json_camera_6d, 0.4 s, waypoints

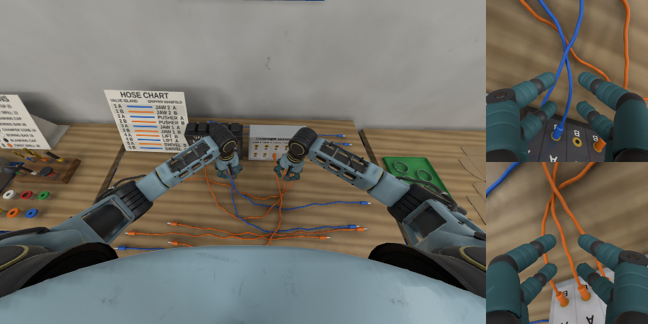R 182 48 684, 0 49 87, -91 -36 20, 22, tips 19 -19 131, 19 19 131, -19 19 131, -19 -20 131. L -59 40 690, 1 50 87, -94 29 -16, 22, tips 19 19 132, 19 -19 131, -19 -19 131, -19 19 131. Base. Head 0 60. Camera 1575, 0 -51 -86
{"right": {"position": [0.182, 0.048, 0.684], "rotation": [-0.414, 0.792, -0.449, -0.910, -0.360, 0.205], "gripper": 0.022, "thumb": [0.019, -0.019, 0.131], "index": [0.019, 0.019, 0.131], "middle": [-0.019, 0.019, 0.131], "ring": [-0.019, -0.020, 0.131]}, "left": {"position": [-0.059, 0.040, 0.690], "rotation": [0.333, 0.817, -0.471, -0.943, 0.293, -0.159], "gripper": 0.022, "thumb": [0.019, 0.019, 0.132], "index": [0.019, -0.019, 0.131], "middle": [-0.019, -0.019, 0.131], "ring": [-0.019, 0.019, 0.131]}, "base": [0.000, 0.000, 0.000], "head": [0.002, 1.039]}

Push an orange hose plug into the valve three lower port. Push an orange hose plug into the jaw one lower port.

{"right": {"position": [0.294, 0.130, 0.652], "rotation": [-0.792, 0.529, -0.306, -0.611, -0.682, 0.403], "gripper": 0.022, "thumb": [0.019, -0.019, 0.131], "index": [0.019, 0.019, 0.131], "middle": [-0.019, 0.019, 0.131], "ring": [-0.019, -0.020, 0.131]}, "left": {"position": [-0.139, 0.118, 0.659], "rotation": [0.739, 0.579, -0.343, -0.673, 0.639, -0.373], "gripper": 0.022, "thumb": [0.019, 0.020, 0.131], "index": [0.019, -0.019, 0.131], "middle": [-0.019, -0.019, 0.131], "ring": [-0.019, 0.019, 0.132]}, "base": [0.000, 0.000, 0.000], "head": [0.002, 1.038]}
